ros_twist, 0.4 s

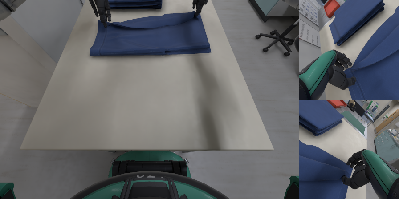R 795 -216 41, 10 0 -100, 100 1 10, 36, tips 15 21 124, 21 73 125, 4 72 125, -13 73 122, -28 75 110. L 709 186 39, -13 1 -99, -99 0 13, 36, tips 15 -22 124, 21 -72 125, 4 -72 125, -12 -73 122, -28 -75 110. Base. Head 0 50. Camera 174 0 356, 44 0 -90, 0 -100 0

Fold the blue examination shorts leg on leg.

right_twist: {linear: {x: 0.015, y: 0.002, z: 0.002}, angular: {x: 0.00, y: -0.10, z: 0.00}}
right_gripper: {position: 0.050}
right_thumb: {thumb_x: -0.001, thumb_y: -0.013, thumb_z: 0.000}
right_index: {index_x: 0.000, index_y: 0.013, index_z: 0.000}
right_middle: {middle_x: 0.000, middle_y: 0.013, middle_z: 0.000}
right_ring: {ring_x: 0.001, ring_y: 0.011, ring_z: 0.000}
right_little: {little_x: 0.001, little_y: 0.011, little_z: 0.000}
left_twist: {linear: {x: 0.016, y: 0.000, z: 0.002}, angular: {x: 0.00, y: -0.13, z: 0.00}}
left_gripper: {position: 0.050}
left_thumb: {thumb_x: 0.000, thumb_y: 0.013, thumb_z: 0.000}
left_index: {index_x: 0.000, index_y: -0.013, index_z: 0.000}
left_middle: {middle_x: 0.000, middle_y: -0.013, middle_z: 0.000}
left_ring: {ring_x: 0.000, ring_y: -0.010, ring_z: 0.000}
left_little: {little_x: 0.000, little_y: -0.013, little_z: 0.000}
cmd_vel: {linear: {x: 0.000, y: 0.000}, angular: {z: 0.000}}
head: {pan: 0.00, tilt: 0.00}
